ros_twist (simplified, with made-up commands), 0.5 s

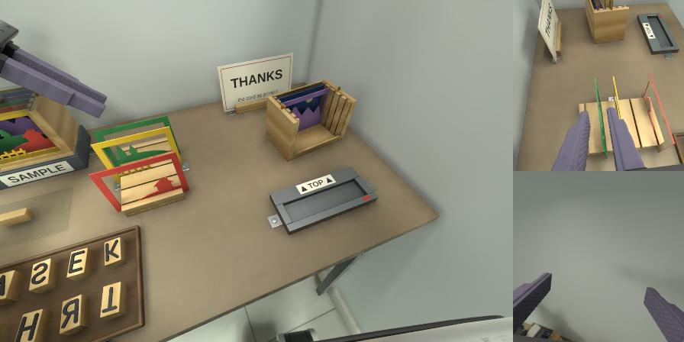R 602 -60 609, 67 64 -37, 53 -77 -36, 128. L 519 218 158, 9 -66 -75, -96 -24 10, 24. Camera 146 -10 387, 63 -8 -77, -13 -99 0

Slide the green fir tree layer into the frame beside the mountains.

right_twist: {linear: {x: 0.000, y: 0.000, z: 0.000}, angular: {x: 0.00, y: 0.00, z: 0.00}}
right_gripper: {position: 0.128}
left_twist: {linear: {x: 0.010, y: -0.071, z: -0.079}, angular: {x: 0.00, y: 0.00, z: 0.00}}
left_gripper: {position: 0.024}
